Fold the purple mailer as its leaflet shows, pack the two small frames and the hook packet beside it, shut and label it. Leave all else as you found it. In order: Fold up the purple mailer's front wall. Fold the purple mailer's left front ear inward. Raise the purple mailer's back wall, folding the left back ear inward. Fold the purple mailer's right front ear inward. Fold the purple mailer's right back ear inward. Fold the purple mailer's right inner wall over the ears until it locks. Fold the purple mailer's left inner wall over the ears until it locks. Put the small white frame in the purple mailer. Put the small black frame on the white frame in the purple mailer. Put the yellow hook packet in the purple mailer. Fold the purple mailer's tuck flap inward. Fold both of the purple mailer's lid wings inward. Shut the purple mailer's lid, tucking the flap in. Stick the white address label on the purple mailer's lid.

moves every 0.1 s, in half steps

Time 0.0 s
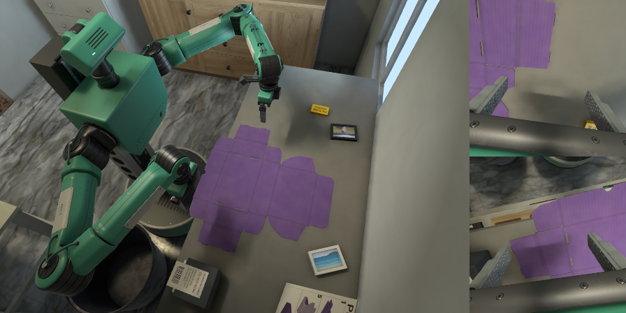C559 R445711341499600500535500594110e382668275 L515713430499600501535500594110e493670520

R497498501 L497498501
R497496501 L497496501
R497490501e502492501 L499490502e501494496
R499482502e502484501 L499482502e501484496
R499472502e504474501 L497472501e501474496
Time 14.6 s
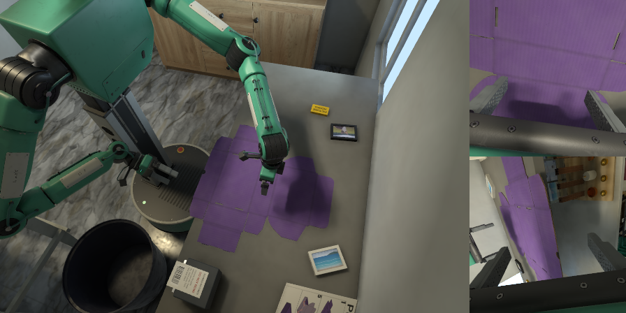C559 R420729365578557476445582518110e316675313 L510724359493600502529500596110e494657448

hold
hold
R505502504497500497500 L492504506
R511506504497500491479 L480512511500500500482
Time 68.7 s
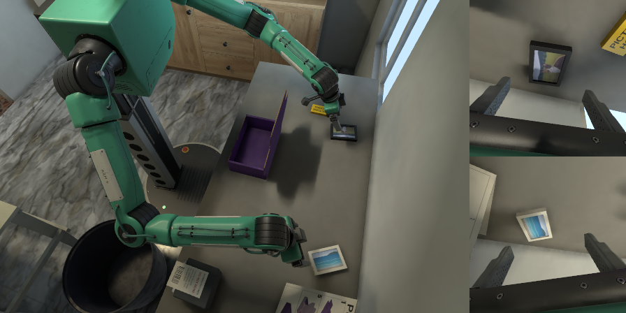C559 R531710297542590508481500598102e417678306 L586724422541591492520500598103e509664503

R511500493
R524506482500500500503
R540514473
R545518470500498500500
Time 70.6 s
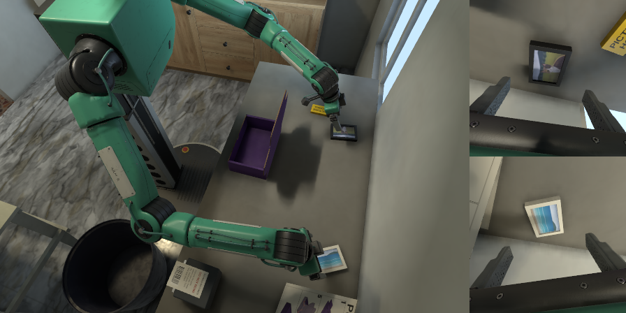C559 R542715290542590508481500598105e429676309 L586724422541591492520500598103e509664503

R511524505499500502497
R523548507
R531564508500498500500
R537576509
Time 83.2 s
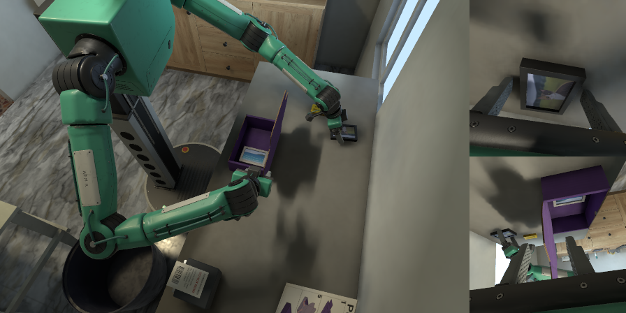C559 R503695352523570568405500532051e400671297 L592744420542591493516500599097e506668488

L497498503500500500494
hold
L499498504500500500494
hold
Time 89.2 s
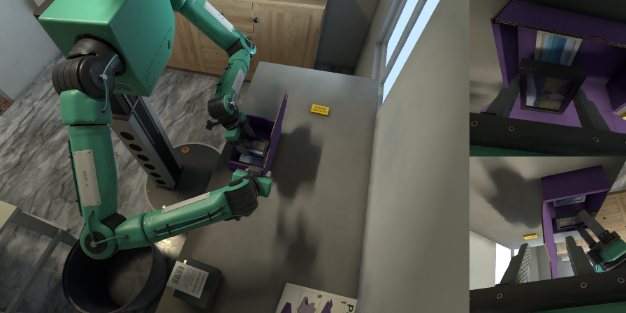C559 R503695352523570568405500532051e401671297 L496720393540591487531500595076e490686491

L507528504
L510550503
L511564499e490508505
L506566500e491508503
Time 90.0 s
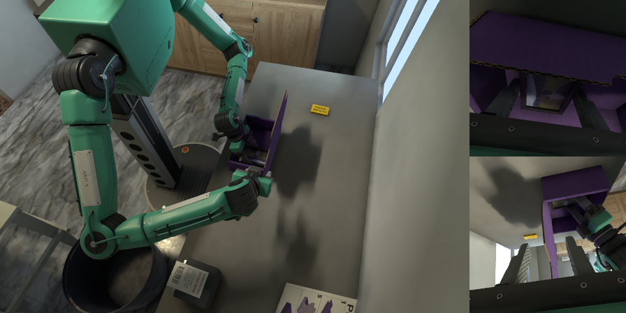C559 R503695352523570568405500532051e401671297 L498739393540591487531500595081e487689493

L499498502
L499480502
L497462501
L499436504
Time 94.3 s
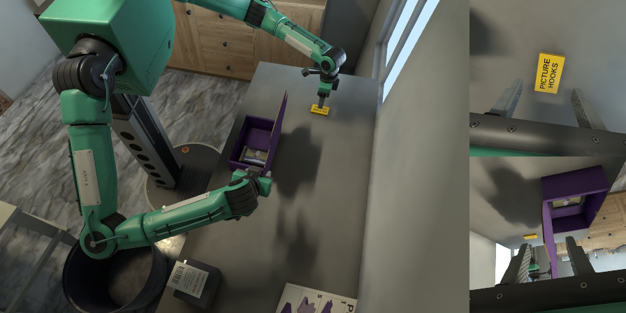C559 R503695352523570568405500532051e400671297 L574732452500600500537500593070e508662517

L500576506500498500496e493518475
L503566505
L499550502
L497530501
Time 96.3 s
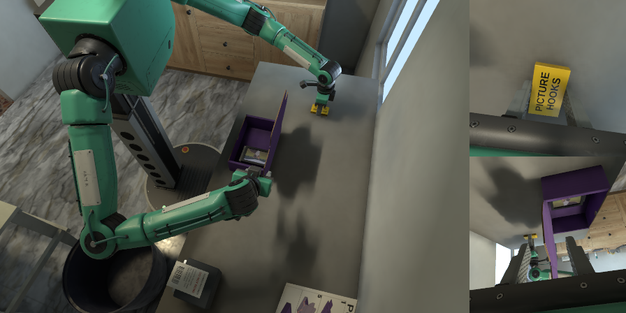C559 R503695352523570568405500532051e400671297 L575746452500600500536500593044e506667512

L497482501
L497462501
L490434505
L478416510
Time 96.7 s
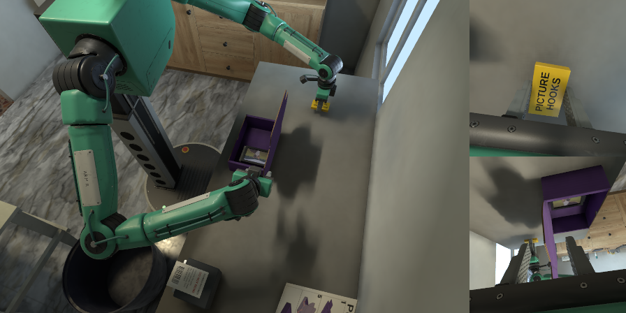C559 R503695352523569568405500532051e400671297 L574736453501600500536500593044e507665516

L456414514500498500506
L431426519e489486568
L411448525499498502500e479494575
L399468529e469502574
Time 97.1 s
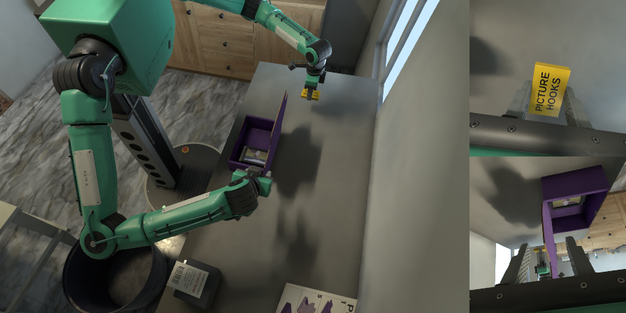C559 R503695352523570568405500532051e400671297 L559722457501600500535500594044e504662530

L390484531e462510570
L387490528499498502500e459510565
L385492521e461510557
L388492511e466508544
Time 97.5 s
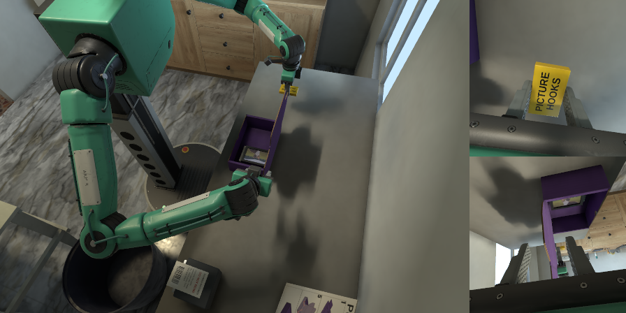C559 R503695352523570568405500532051e401671297 L536720462501600500534500594044e496664545

L395496488e478514518
L403496462499498502500
L416498432
L434498415500498500500
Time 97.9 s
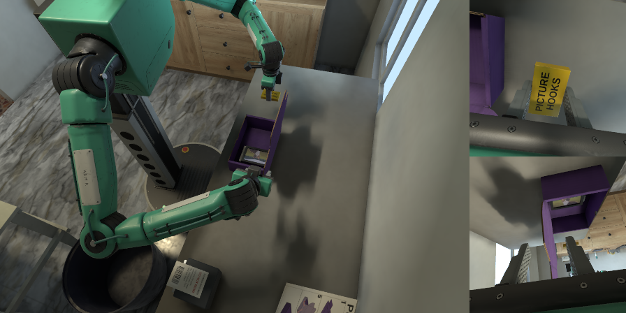C559 R503695352523570568405500532051e401671297 L519719455500600500533500594044e493668545

L449498401500498500500
L455500394
L460500393
L461502396e515522398
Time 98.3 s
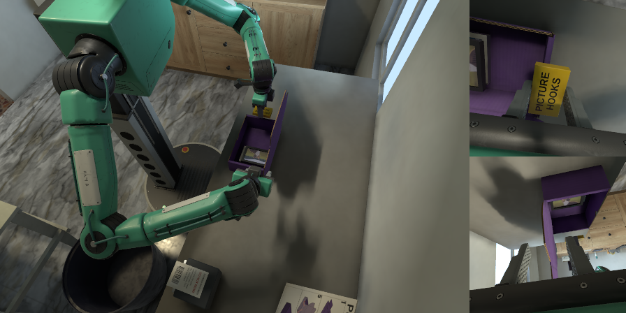C559 R503695352523570568405500532051e401671297 L509719433500600500532500595044e496676525

L464504407e511516409
L471508424e505514424
L480510450e499510449
L489508474
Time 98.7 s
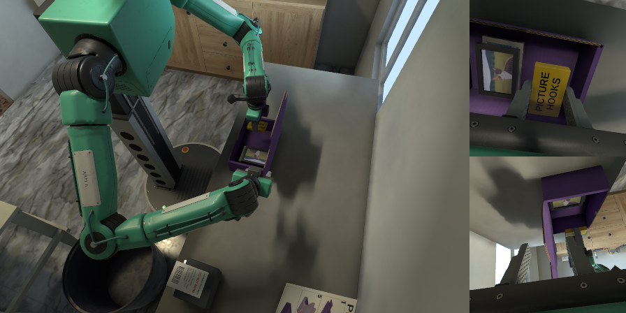C559 R503695352523570568405500532051e401671297 L503721416500600500532500595044e497679509

L494504492498498499500
L497500501
hold
hold
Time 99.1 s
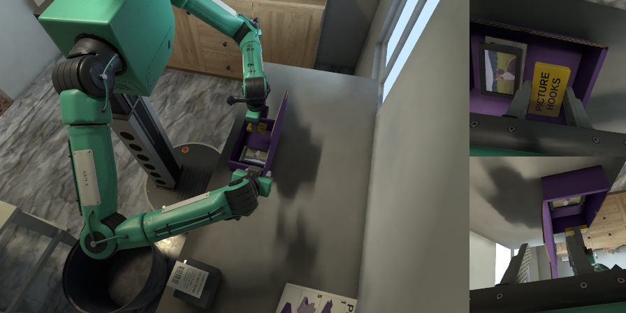C559 R503695352523570568405500532051e401671297 L503722415500600500531500595044e497679508

L510504501
L523516499
L533536495
L534556492500500500500
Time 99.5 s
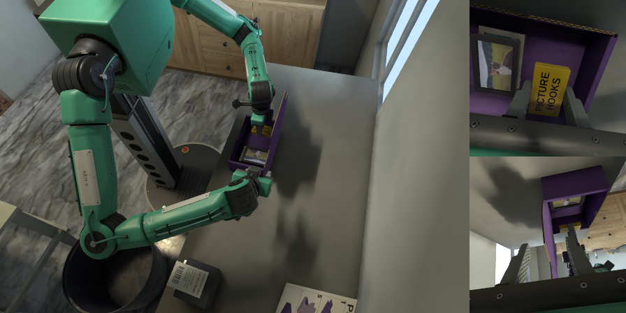C559 R503695352523570568405500532051e401671297 L507725414500600500531500595044e497679507

L525570493
L516572496
L506562502
L499548502
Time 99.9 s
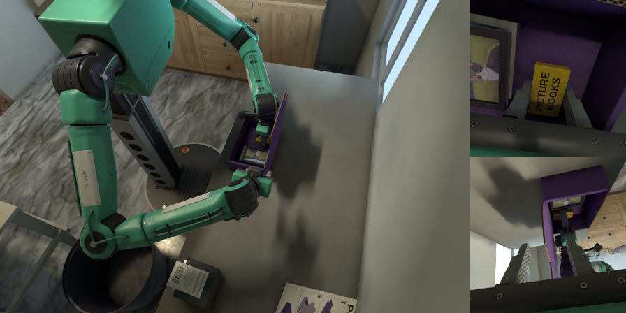C559 R503695352523570568405500532051e401671297 L511740413500600500531500595044e494682505

L499528502
L499512502500500500515
L497500501
L497490501
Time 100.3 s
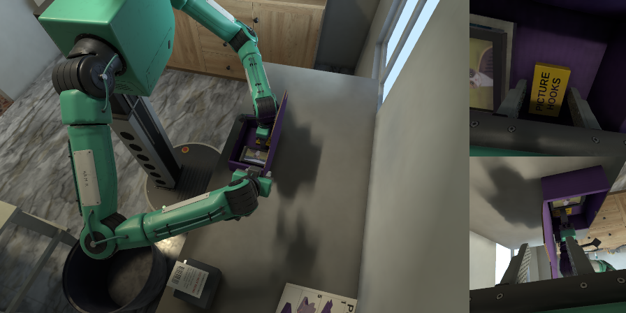C559 R503695352523570568405500532051e401671297 L511744413500600500531500595059e493684505

L497468501
L499448504e518482503
L499426504498504499500e525474508
L498412506495510496500
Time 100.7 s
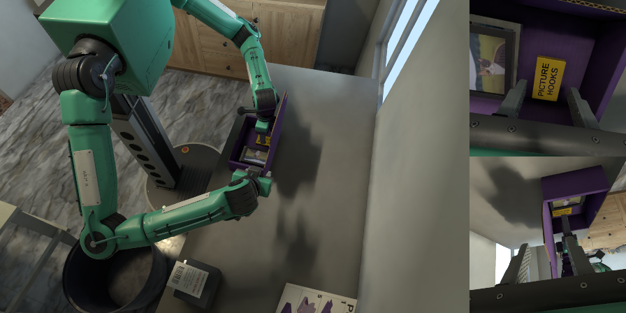C559 R503695352523570568405500532051e401671297 L511734413500600500532500595059e496680506

L497412510491516495500
L498420514487524494500
L496430520485530493500
L494436525482534490500
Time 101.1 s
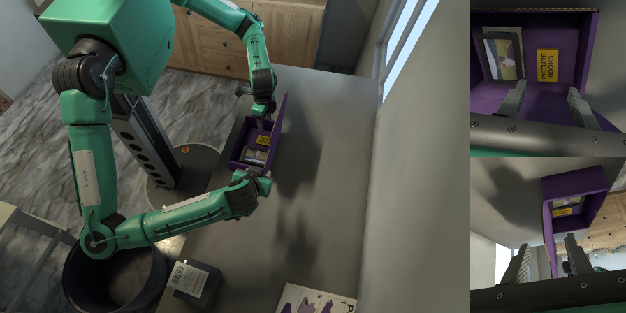C559 R503695352523569568405500532051e401671297 L511718415504599491547507588059e500675513

L492440531482534490500
L494444534482534490500
L493446536481534492500
L491446537481534492497
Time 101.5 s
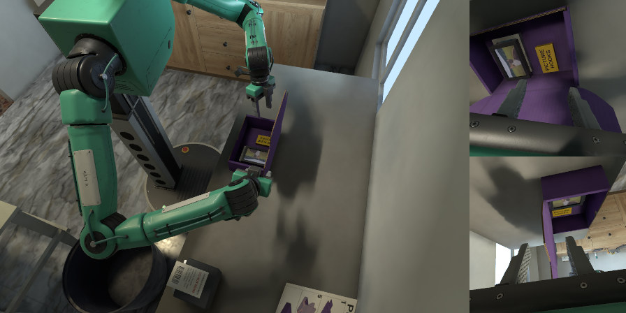C559 R503695352523569568405500532051e401671297 L510706422506597476568514572059e500670527

L490446539482534490500
L490446541482534490500
L490446541482534490500
L490448541482534490500
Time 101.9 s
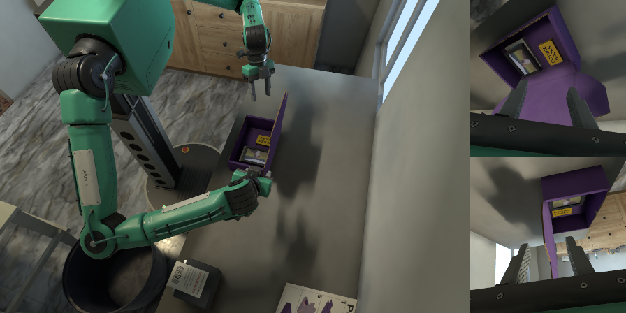C559 R503695352523570568405500532051e401671297 L508695430505592461585516551056e497664542

L490448541482534490500
L490448541481534492497
L490446539481536492497
L493446536482534490500
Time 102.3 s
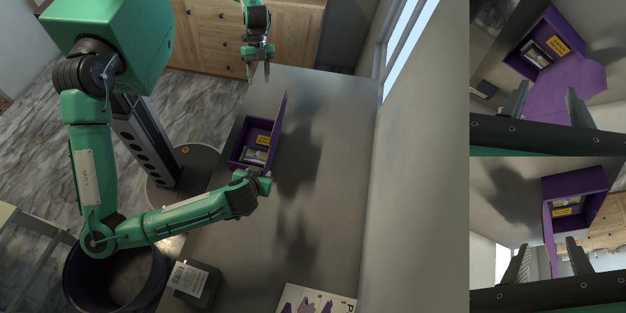C559 R503695352523570568405500532051e401671297 L506682439499585447596515522053e493657557

L503444530482534490500
L512446523482534490500
L525454508482534490500
L535462494482534490500
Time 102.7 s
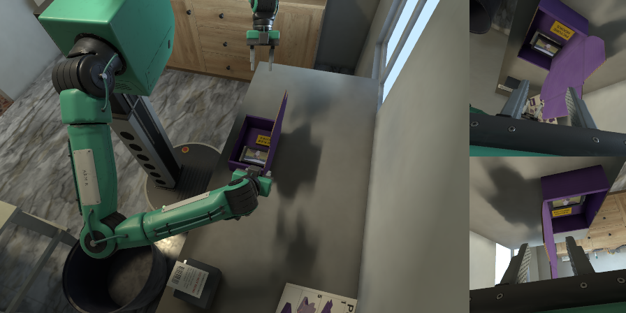C559 R503695352523570568405500532051e401671297 L510672443490578438599509496053e490651564

L543472478482534490497
L549482465484534491500
L555492456486530491500
L558496453487522494500e540512439
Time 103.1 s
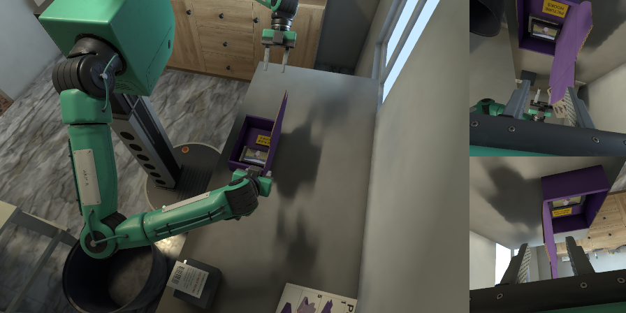C559 R503695352523570568405500532051e401671297 L520669436480572433597503475050e495653556

L553496458493512496500
L542496467497506497500
L523498480
L508500494
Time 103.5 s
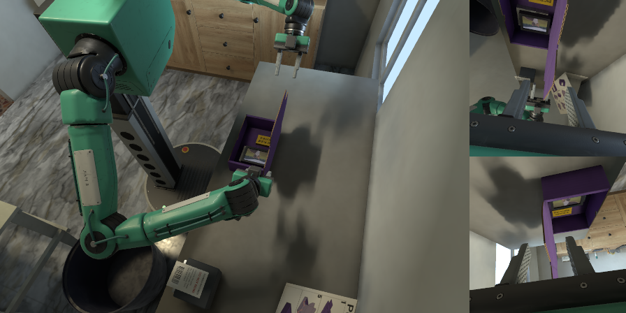C559 R503695352523570568405500532051e401671297 L529669428477569432595500468050e501654547

hold
hold
hold
hold
R501508504 L498506493499500502500
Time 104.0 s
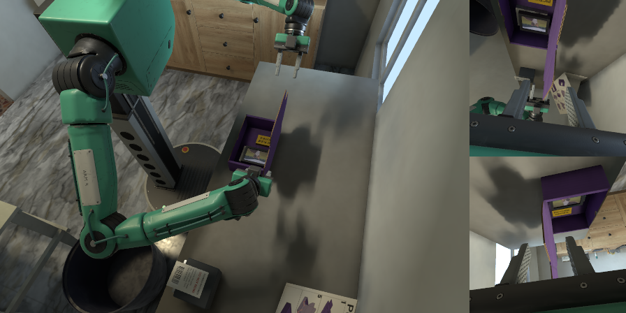C559 R503695352523570568405500532051e401671297 L529669428477569432595500468050e501654547

R503518511501500503494 L499514483501500503496
R508532521503500505500 L499528470503500505500
R512540529502500507494 L497536463503500505495
R512542537 L492542458501500504500
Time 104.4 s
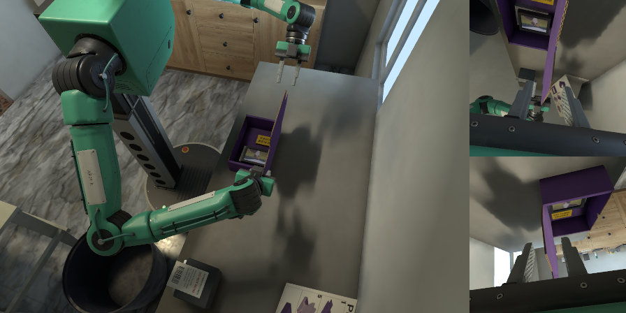C559 R505702356520569569405496532039e403674300 L529674423475570433595503468041e502657541

R511538539500500500496 L487540460499500502494
R506530533 L485534466
R503520524 L487526475
R500510513 L492516485
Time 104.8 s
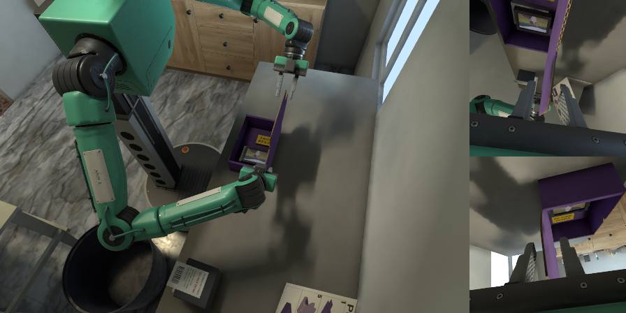C559 R507709362520569569405496532035e406679304 L527682415474569433595504468035e503661536

L495506494
hold
hold
R497496501500500500465 L497498501500500500465
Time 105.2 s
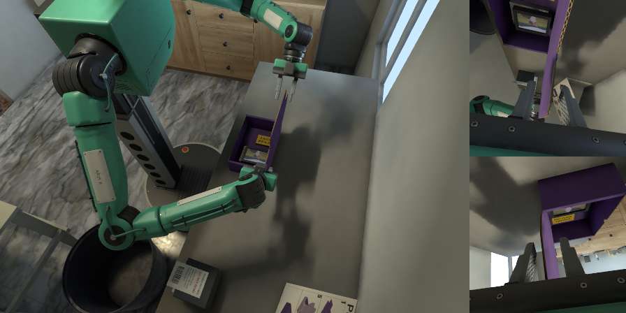C559 R507709363520569569405496532035e406679304 L526683414474569433595504468035e503662535

hold
R499498502
hold
hold
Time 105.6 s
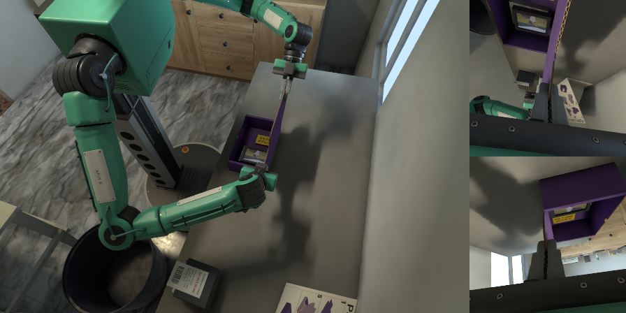C559 R507709363520569569405496532002e406679304 L526683414474569433595504468002e503662535

hold
L497498501499498497500
L497498503499498491500
L494498505495500482500
L492500504492500472500
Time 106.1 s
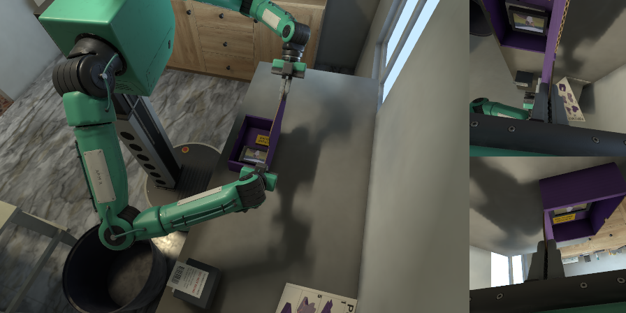C559 R507709363520569569405496532002e406679304 L526683414478569431595498468002e502662537

L488500505490500465500
L488500505488500463500
L488500505488500463500
L488502505487500460500
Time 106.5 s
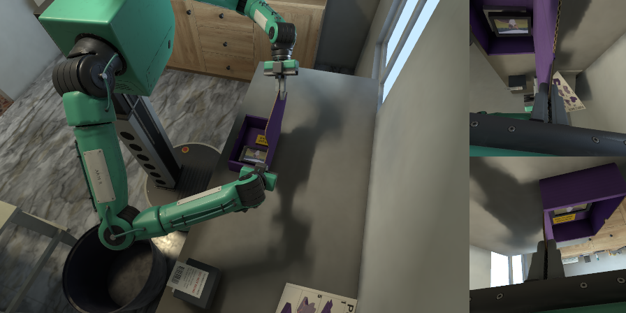C559 R507709363521569569405497532002e406679304 L524683415495567426591472469002e497664543

L489502503488500459500
L488504505487500460500
L489504503487500460500
L489504503487500460500
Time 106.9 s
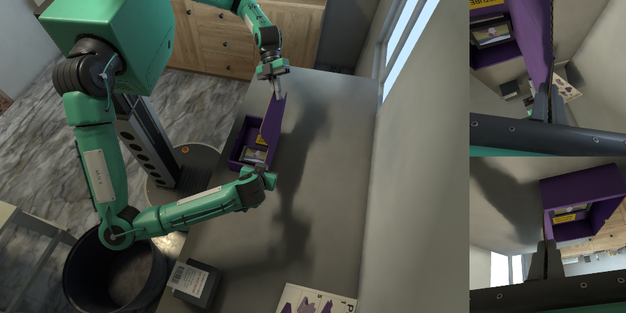C559 R507709363521569569405497532002e406679304 L522684416513558420579445474002e490668549

L489506503487500460500
L491506503487502460500
L491508503487502460500
L491508501487500462500
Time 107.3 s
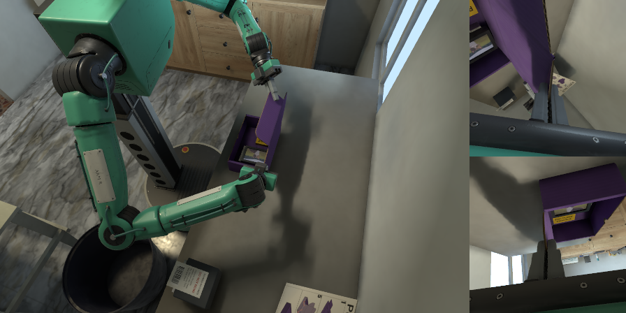C559 R507709363521569569405497532002e406679304 L520686416528544415561423480002e482673553

L491508501487500462500
L491510501488502463500
L493510502489502461500
L493510502487502462500
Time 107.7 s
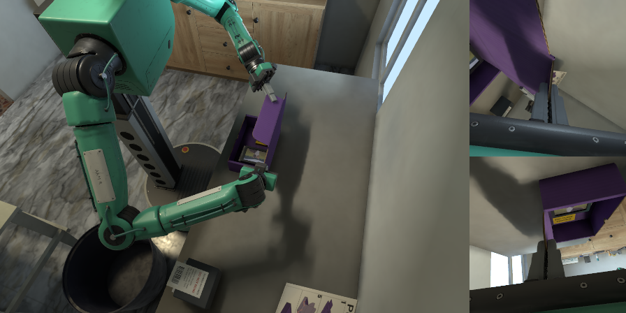C559 R507709363520569569405497532002e406679304 L519687417538527412537408488002e471681554

L494510500487502462500
L494510500488502463500
L494512500488500463500
L496512499488502463500
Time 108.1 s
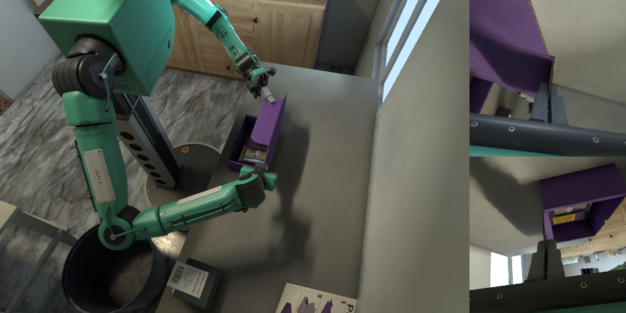C559 R507709363520570569405497532002e406679304 L519690417543507410510401497002e458689552

L496512499488502463500
L498512499488502463500
L498510499489502467500
L499508497493502477500
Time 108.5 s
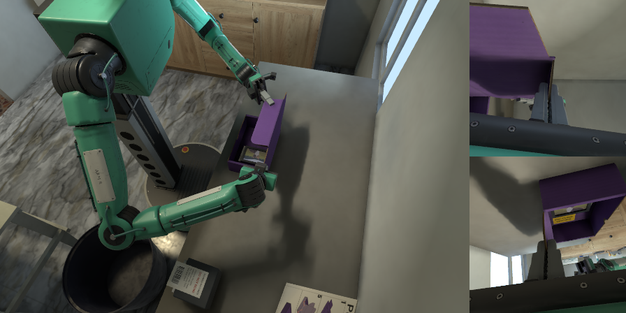C559 R507709363520570569405497531002e406679304 L519692417543489410486401505002e449696547

L498504499499500491500
L498498499505500512500
L498494499509502526500
L497490503512502535500
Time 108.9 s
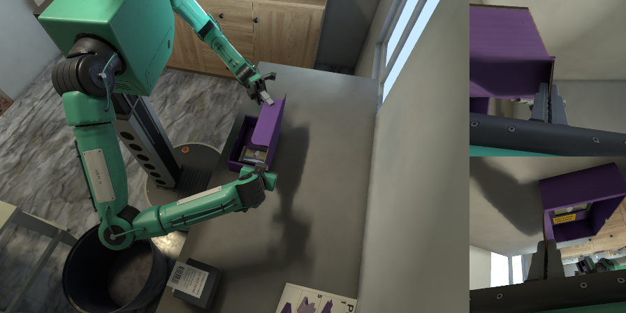C559 R507709363521570569405497532002e406679304 L519691417543491410488401504002e450695548

L496488505512502537510
L497486510512502537500
L496484513512502537514
L495482515513500538500
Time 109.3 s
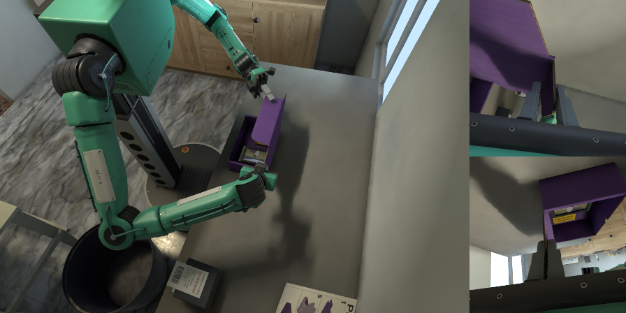C559 R507709363520569569405496532002e406679304 L518689418543508410512401497021e461687555

L495480517513500538510
L494476521512500537500e556442528
L494472527512502537507e554436529
L494468534513502538500
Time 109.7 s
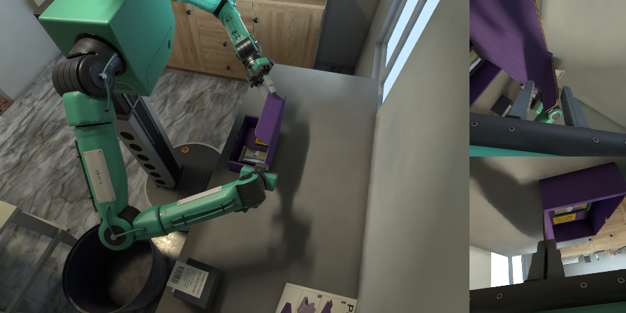C559 R507709363520569569405496532002e406679304 L517685423537530412542410487039e472675560

L495466536513500538507
L497466537512500537500
L502478534511500539504
L513492531511500539500
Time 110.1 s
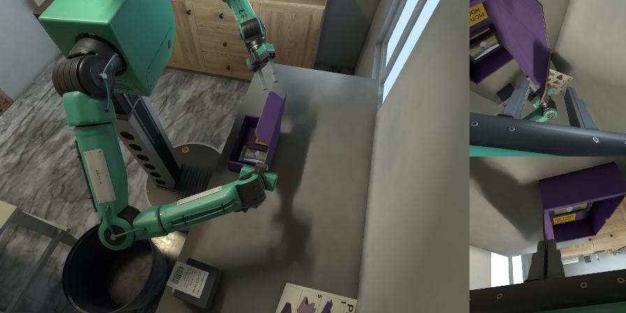C559 R507709363520569569405496532002e406679304 L517679430526547416564427479050e480660567

L521510525513500538500
L528522523513500538500
L530530524513500538500
L532530525512500537500
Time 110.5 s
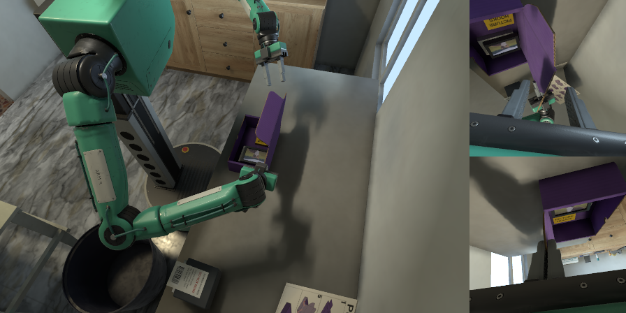C559 R507709363520569569405496532002e406679304 L523683435511560421582449473050e486653567

L530530524511500539500
L529530521511500539500
L530528520513500538500
L528530519513500538500
